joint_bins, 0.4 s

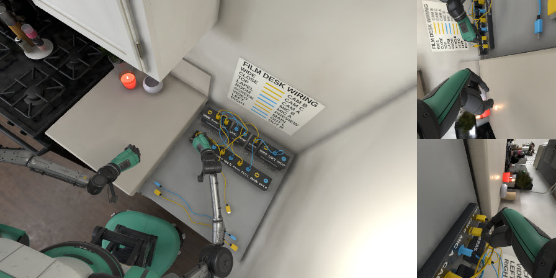R joints 40 44 -34 88 61 -40 -70, 652 -246 74, 72 -22 -66, 29 96 1, 0, tips 14 42 124, 16 58 125, 6 44 66, -10 41 58, -21 41 53. L joints 113 31 -121 128 27 -70 47, 475 48 134, 61 43 -67, -58 82 0, 10, tips 15 -29 124, 15 -64 126, 6 -44 74, -10 -40 66, -21 -39 59. Torso joints 289. Base. Camera 285 -280 1028, 36 2 -93, 27 -96 8

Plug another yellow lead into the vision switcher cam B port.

126 128 128 122 134 133 120 0 128 128 128 128 128 128 128 128 126 127 129 127 128 129 127 128 128 128 127 128 128 128 25 128 128 128 128 128 128 128 128 128 128 128 128 128 128 128 128 128 128 128
